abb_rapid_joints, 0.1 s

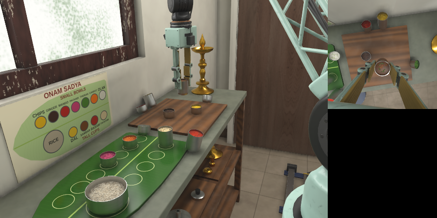R joints 46 38 91 -1 50 -29, 608 -609 158, 1 -2 -100, -28 -96 2, 51. Torso joints 27. Base. Camera 147 457 456, 44 -83 -34, -89 -45 -5
MoveAbsJ [46.2,38.3,90.6,-0.7,49.8,-29.3], vmax, fine, tool0;
g_MoveTo 50.6;
Set_torso [26.7];
Set_base [0.0,0.0,0.0];

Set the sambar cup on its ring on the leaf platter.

MoveAbsJ [43.9,35.3,96.6,-0.1,48.2,-21.7], vmax, fine, tool0;
g_MoveTo 41.0;
Set_base [0.0,0.1,0.0];
